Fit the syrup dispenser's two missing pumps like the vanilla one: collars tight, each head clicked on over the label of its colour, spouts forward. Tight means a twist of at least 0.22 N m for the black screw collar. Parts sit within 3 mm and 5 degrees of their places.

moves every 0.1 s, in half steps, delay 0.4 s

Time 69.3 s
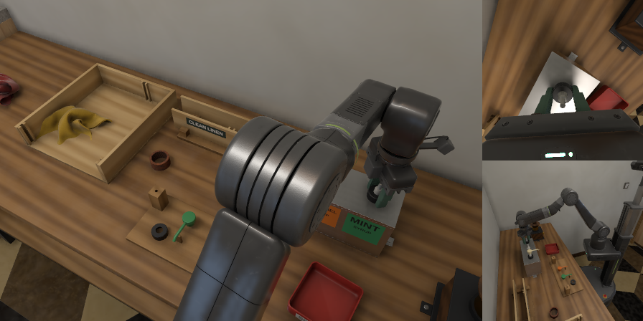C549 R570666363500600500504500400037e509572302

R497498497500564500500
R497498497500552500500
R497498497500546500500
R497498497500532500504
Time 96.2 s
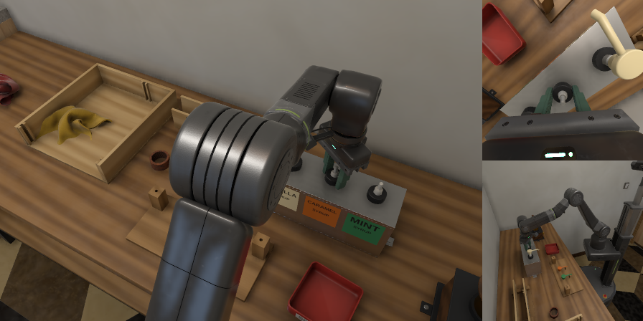C549 R549665374500600500456500590037e498570306

R499498498500606500500
R499498498500610500500
R499498498500610500500
R500498498500610500500
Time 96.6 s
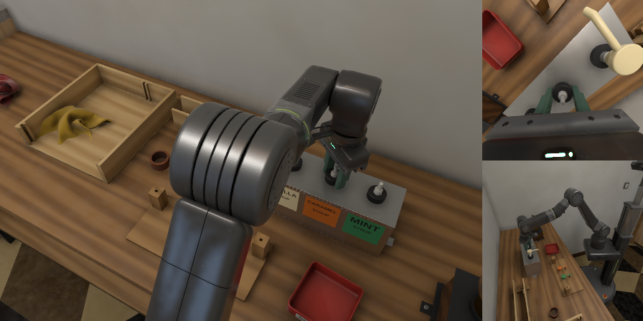C549 R549665374500600500470500595037e498570306

R500498498500610500500
R500498498500612500500
R500498498500612500500
R499498498500610500500
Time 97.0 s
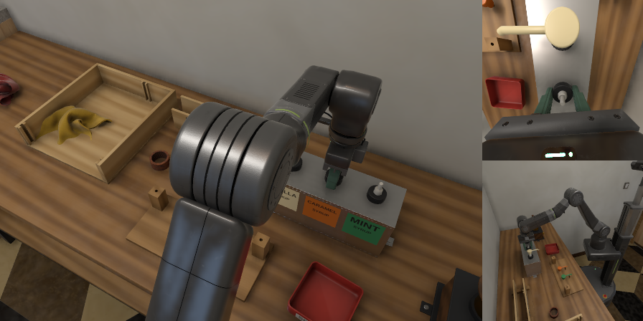C549 R549665374500600500549500587037e498570306

R499498498500610500500
R499498498500610500500
R499498498500610500500
R500498498500610500500
